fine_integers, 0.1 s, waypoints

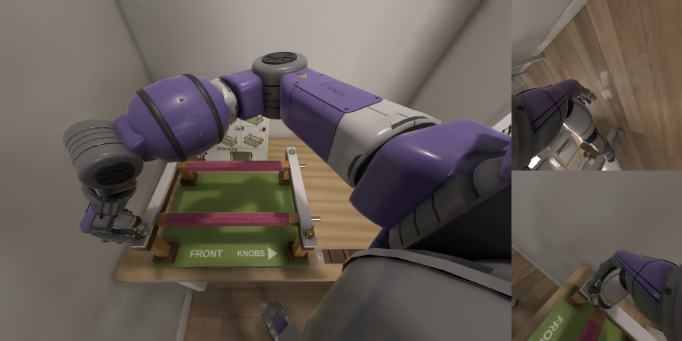R 410 62 956, -10 -16 -98, 50 84 -19, 18, tips 15 30 124, 24 63 125, 6 64 125, -10 40 66. L -196 246 483, -65 -65 -40, 31 -70 64, 96, tips 15 12 123, 21 -106 124, 4 -106 125, -13 -107 122. Base. Head -40 50. Camera 140 -50 1325, 49 -42 -76, -64 -76 0
40978,6166,95604,-8183,-29624,2829,1786,1470,3031,12435,2363,6251,12497,607,6384,12542,-986,4016,6602,-19550,24640,48316,21253,171,-9909,9600,1506,1205,12307,2107,-10569,12422,399,-10622,12529,-1252,-10690,12154,0,0,0,-7000,8680

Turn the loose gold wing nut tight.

41427,6380,95636,-20545,-21933,2035,1561,1547,3181,12425,2364,6236,12499,649,6309,12488,-985,4022,6586,-19620,24607,48405,21258,150,-9919,9600,1506,1203,12307,2107,-10569,12422,399,-10622,12529,-1252,-10690,12154,8,-3,0,-6841,8669
